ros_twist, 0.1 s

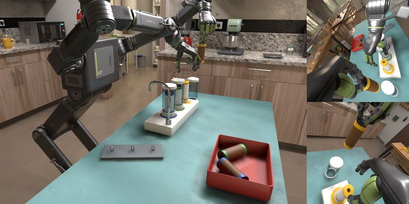R 506 74 202, -2 13 -99, 79 60 6, 62, tips 15 8 124, 24 86 125, 6 85 125, -10 41 61, -21 39 56. L 543 199 324, 0 -3 -100, -42 91 -3, 6, tips 15 -32 124, 24 -53 125, 6 -54 126, -10 -43 56, -22 -42 51. Base. Camera 781 -960 432, -37 86 -35, 92 40 1

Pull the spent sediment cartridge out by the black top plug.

right_twist: {linear: {x: 0.038, y: 0.005, z: 0.144}, angular: {x: 0.75, y: 0.17, z: -0.35}}
right_gripper: {position: 0.063}
right_thumb: {thumb_x: 0.000, thumb_y: 0.000, thumb_z: 0.000}
right_index: {index_x: 0.000, index_y: 0.000, index_z: 0.000}
right_middle: {middle_x: 0.000, middle_y: 0.000, middle_z: 0.000}
right_ring: {ring_x: 0.000, ring_y: 0.000, ring_z: 0.000}
right_little: {little_x: 0.000, little_y: 0.000, little_z: 0.000}
left_twist: {linear: {x: 0.026, y: -0.025, z: -0.013}, angular: {x: -0.56, y: -0.26, z: 0.00}}
left_gripper: {position: 0.000}
left_thumb: {thumb_x: 0.000, thumb_y: 0.000, thumb_z: 0.000}
left_index: {index_x: 0.000, index_y: 0.000, index_z: 0.000}
left_middle: {middle_x: 0.000, middle_y: 0.000, middle_z: 0.000}
left_ring: {ring_x: 0.000, ring_y: 0.000, ring_z: 0.000}
left_little: {little_x: 0.000, little_y: 0.000, little_z: 0.000}
cmd_vel: {linear: {x: 0.000, y: 0.000}, angular: {z: 0.00}}
